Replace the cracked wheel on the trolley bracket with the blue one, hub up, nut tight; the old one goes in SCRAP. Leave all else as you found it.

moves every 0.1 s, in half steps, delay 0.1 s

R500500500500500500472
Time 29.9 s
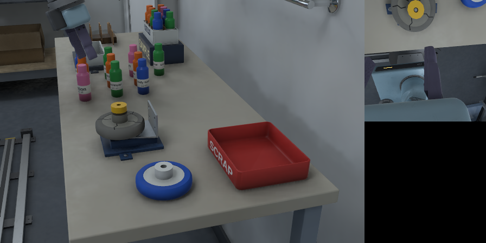C526 R462564449533594491545476414072e366503432

R511512499502500507500
R528530498506498518500
R545546496508498528500
R551554496508498533500
R549552497508498533500
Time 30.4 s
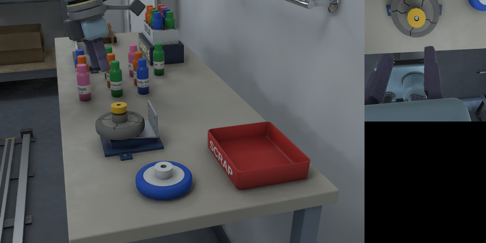C526 R469571448518598495549487414044e379504429

R542546497507498529500
R528530498504498520500
R511512499
hold
hold
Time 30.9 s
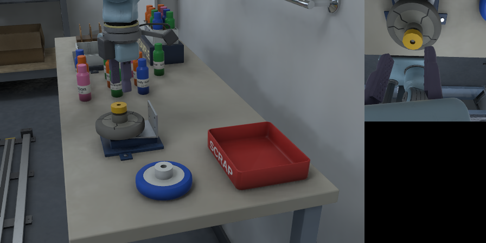C526 R476580447500600500551500414044e400508424

R500504500
R498516499
R496532499
R494544498
R493544499
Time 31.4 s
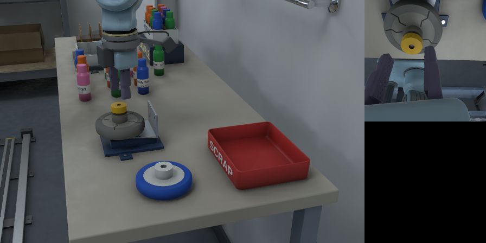C526 R476585447500600500551500414044e401508424

R493536502
R493524505
R495512503
hold
hold
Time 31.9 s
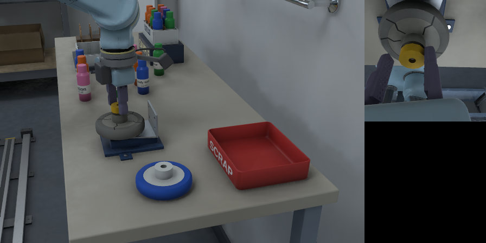C526 R474592448500600500551500414044e402509424

R502498501500498500460
R500500500500500500460
R500500500500500500460
R500500500500500500467
hold
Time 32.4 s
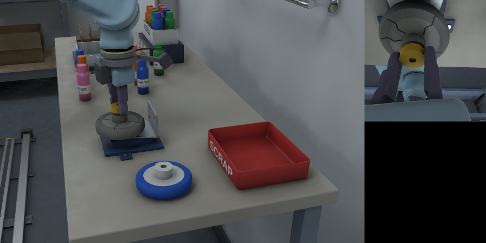C526 R474592448500600500551500414030e402509424

hold
hold
hold
R503500500500486500500
R506500502500470500500
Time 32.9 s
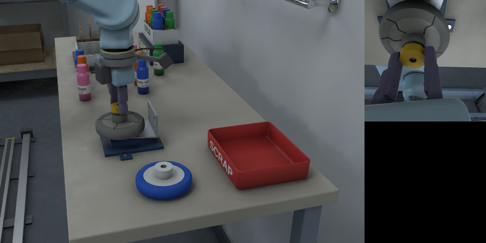C526 R474592448500600500552500415030e402509424

R507500504500454500500
R508500506500438500500
R508500509500416500500e513506485
R508500512500400500500e516506482
R505500512500392500500e516506485
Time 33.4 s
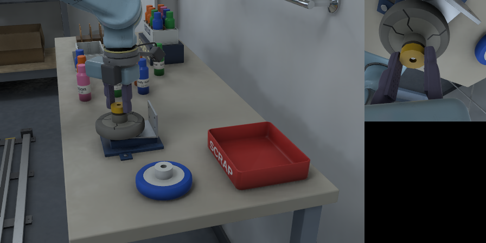C526 R475592450500600500591500458030e404509422

R504500514500392500500e513506485
R501500514500392500500e510506485
R500500513498392499500e510504485
R495500512498390499500e509504484
R494500510498392499500e506504484
